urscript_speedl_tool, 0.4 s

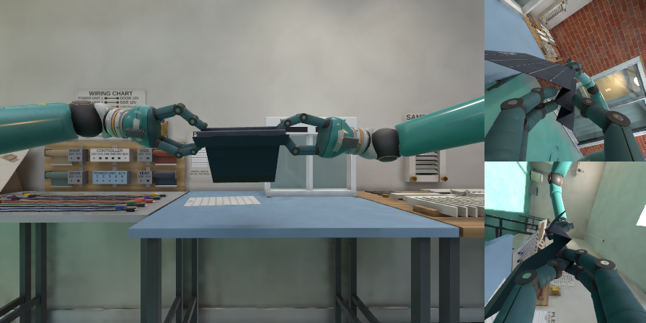R 85 -64 406, -99 -12 -1, 12 -96 -27, 0, tips 0 -2 144, 12 4 145, -12 3 146. L -92 -58 395, 99 12 6, 14 -85 -50, 21, tips 0 19 145, 12 -20 146, -12 -18 146. Base. Head 0 0. Camera 982, 0 0 100, 100 0 0

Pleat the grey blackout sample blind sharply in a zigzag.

speedl(in_tool([0.000, 0.000, 0.000, 0.00, 0.00, 0.00]), a=5) # right
rq_move(254) # right
set_thumb([0.000, 0.000, 0.000]) # right
set_index([0.000, 0.000, 0.000]) # right
set_middle([0.000, 0.000, 0.000]) # right
speedl(in_tool([0.000, 0.000, 0.000, 0.00, 0.00, 0.00]), a=5) # left
rq_move(189) # left
set_thumb([0.000, -0.012, 0.003]) # left
set_index([0.000, 0.014, 0.003]) # left
set_middle([0.000, 0.013, 0.003]) # left
set_base([0.000, 0.000, 0.000])
set_head([0.00, 0.00])
